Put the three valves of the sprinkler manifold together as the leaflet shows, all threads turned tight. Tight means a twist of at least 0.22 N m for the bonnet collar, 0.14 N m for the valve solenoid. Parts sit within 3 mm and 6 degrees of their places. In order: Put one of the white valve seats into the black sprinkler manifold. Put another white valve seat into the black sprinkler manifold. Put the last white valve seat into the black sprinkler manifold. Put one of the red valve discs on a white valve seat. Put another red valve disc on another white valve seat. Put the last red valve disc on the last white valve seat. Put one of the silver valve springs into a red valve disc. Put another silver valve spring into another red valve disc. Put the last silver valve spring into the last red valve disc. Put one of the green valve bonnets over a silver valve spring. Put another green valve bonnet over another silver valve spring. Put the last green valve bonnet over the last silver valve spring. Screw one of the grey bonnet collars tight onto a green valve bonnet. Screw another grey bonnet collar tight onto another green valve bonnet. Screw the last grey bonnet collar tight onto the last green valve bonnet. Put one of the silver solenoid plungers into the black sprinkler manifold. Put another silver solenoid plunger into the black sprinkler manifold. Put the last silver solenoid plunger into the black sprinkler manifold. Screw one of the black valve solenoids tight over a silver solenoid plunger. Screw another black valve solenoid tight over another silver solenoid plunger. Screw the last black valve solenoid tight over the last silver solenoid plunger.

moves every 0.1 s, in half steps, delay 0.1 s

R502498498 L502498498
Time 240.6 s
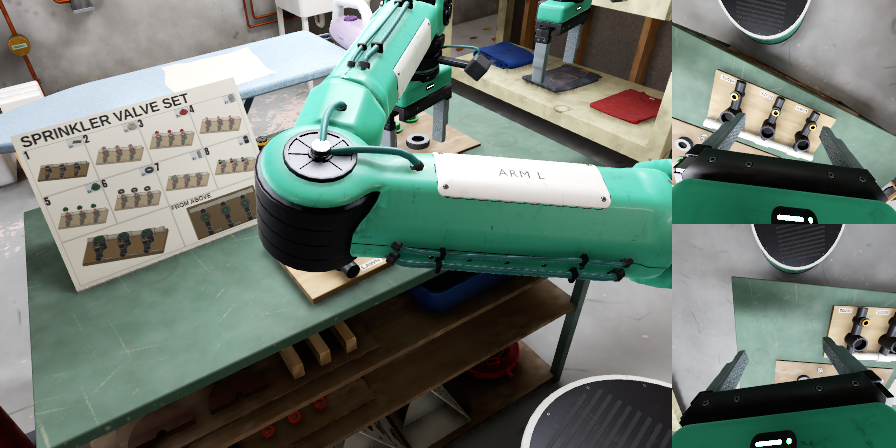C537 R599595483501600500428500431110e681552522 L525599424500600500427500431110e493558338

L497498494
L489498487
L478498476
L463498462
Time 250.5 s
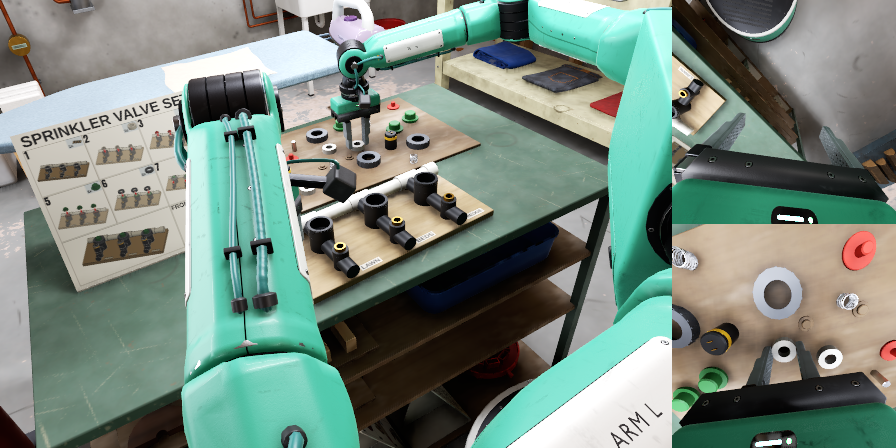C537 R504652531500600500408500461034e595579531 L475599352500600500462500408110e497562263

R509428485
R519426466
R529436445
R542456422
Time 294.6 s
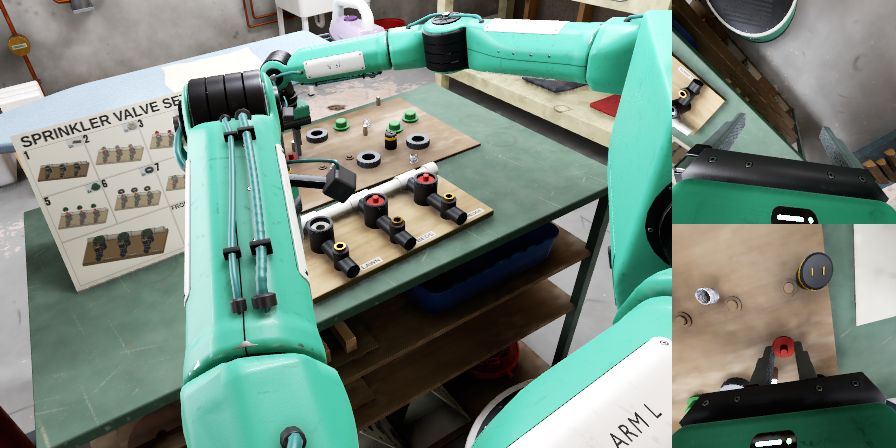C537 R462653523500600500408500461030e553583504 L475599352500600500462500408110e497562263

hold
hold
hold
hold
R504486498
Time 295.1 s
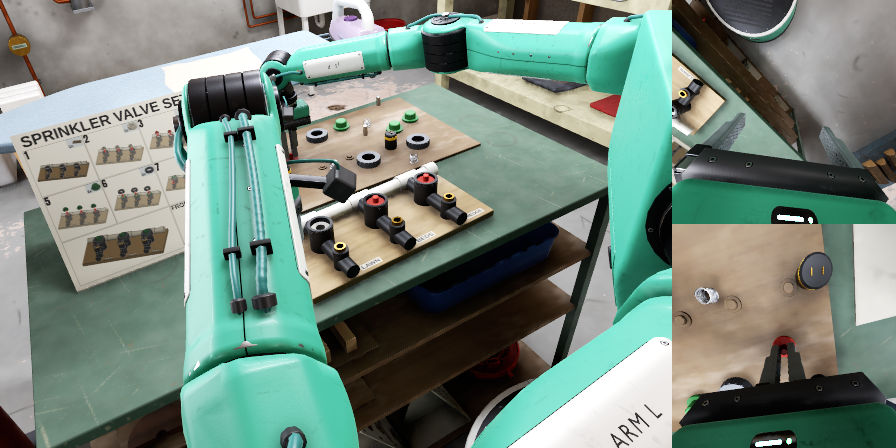C537 R462653523500600500408500461011e552583504 L475599352500600500462500408110e497562263

R504470498
R507446495
R509428485
R521426468
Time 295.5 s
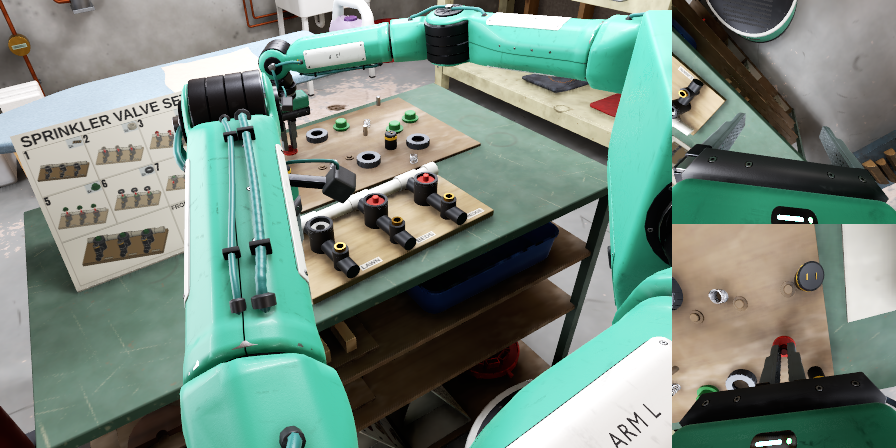C537 R463643522500600500408500461011e555578507 L475599352500600500462500408110e497562263

R533436449
R543456428e535468531
R551476410
R556488401
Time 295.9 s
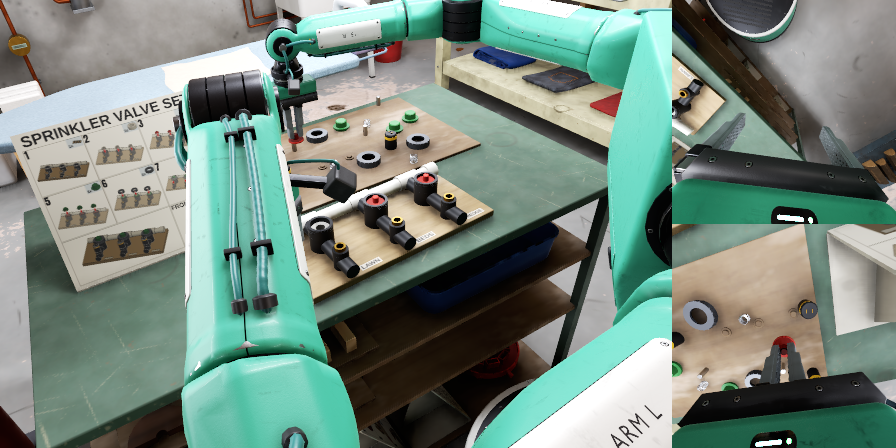C537 R470633510500600501408500461011e562572513 L475599352500600500462500408110e497562263

R556492399
R552492396
R546492394
R535494391
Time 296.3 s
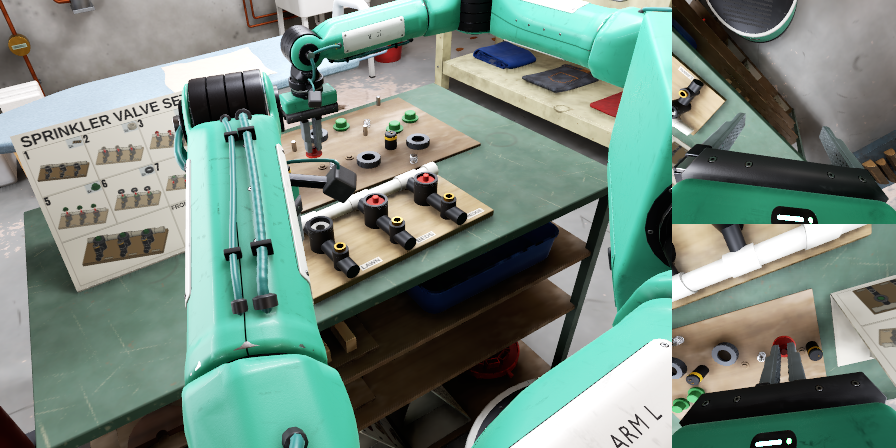C537 R481631488499600501408500461011e569569518 L475599352500600500462500408110e497562263

R521494387
R509494384
R503494386
R501498386e448492455
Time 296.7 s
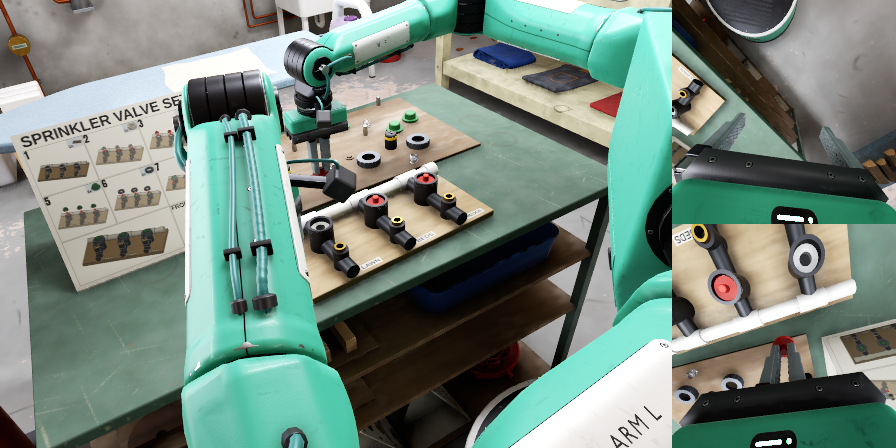C537 R484630460500600501408500461011e561568512 L475599352500600500462500408110e497562263

R500502390498500500500
R499508403
R499514422
R501514448
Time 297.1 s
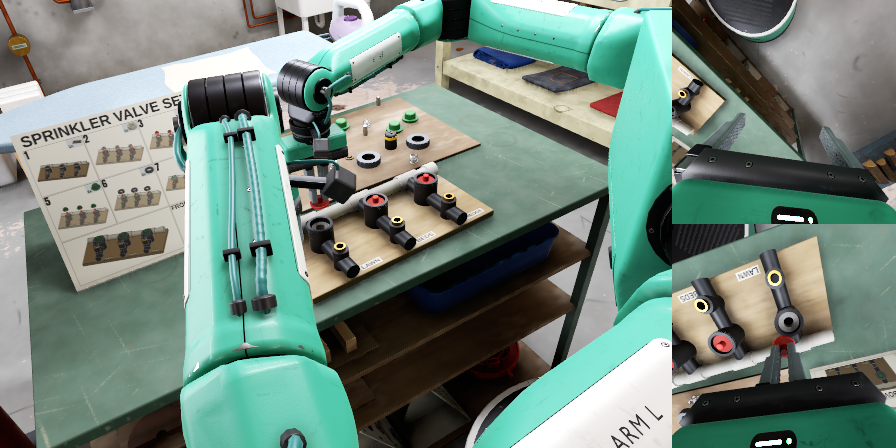C537 R483632439500600500408500461011e551568502 L475599351500600500462500408110e497562263

R501510472
R503506488
hold
hold
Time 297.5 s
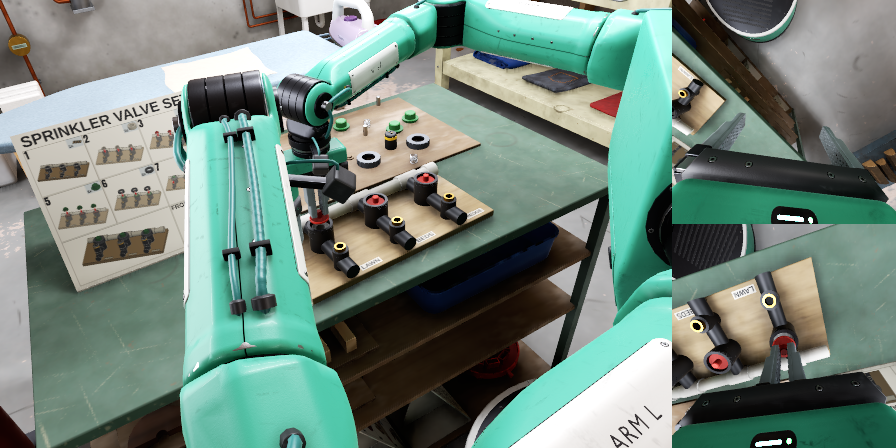C537 R483633435500600500408500461011e549569500 L475599351500600500462500408110e497562263

hold
hold
R502498502
R502498504
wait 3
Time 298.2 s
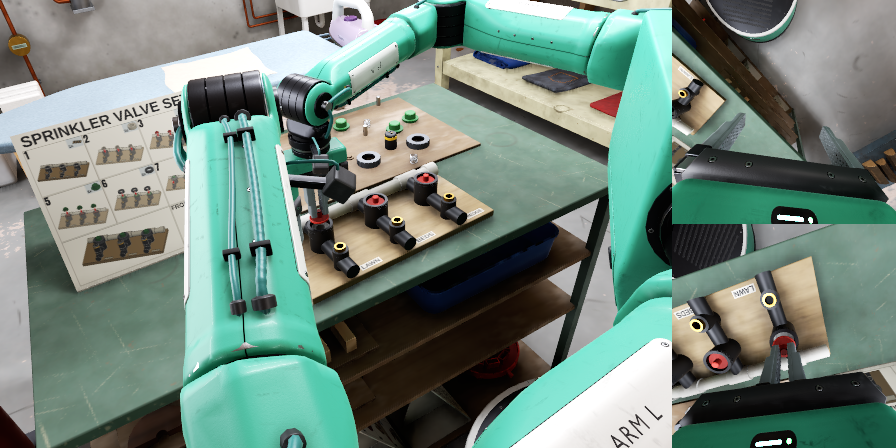C537 R483633435500600500408500461011e549569500 L475599351500600500462500408110e497562263

R502500500
R502504500
R502508500
R502508502
R502508502
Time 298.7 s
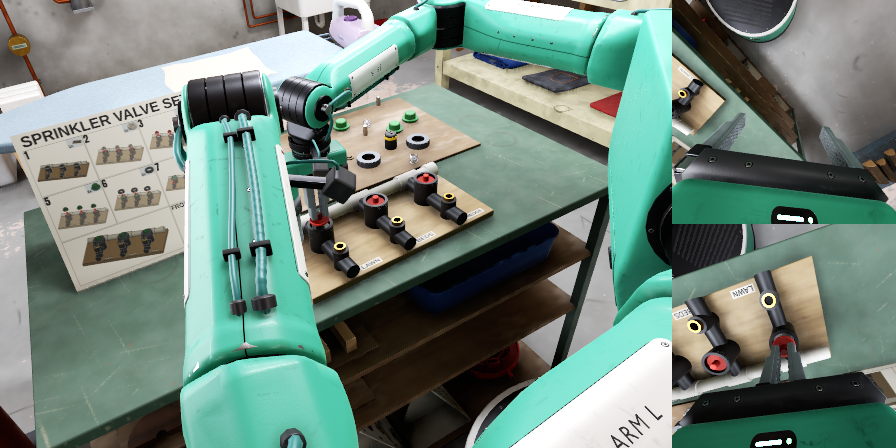C537 R483635435500600500408500461011e549569500 L475599351500600500462500408110e497562263

R504508500
R504508500
R502508500
R502508502
